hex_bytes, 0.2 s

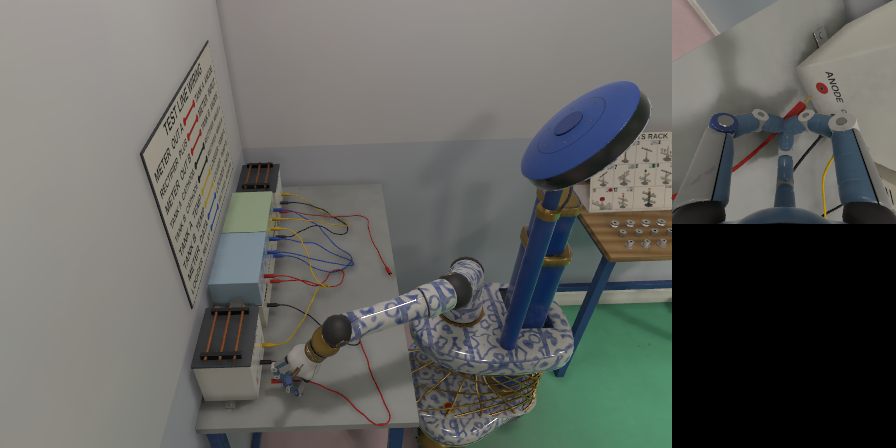R -173 1100 718, -58 81 1, -39 -29 87, 0, tips 0 -8 133, 6 3 130, -7 6 134. Base. Camera 1134, -2 63 78, 100 3 0

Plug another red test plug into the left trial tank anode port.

87F81F8137EC7AC83DFFF800800800800800800800800800800800800
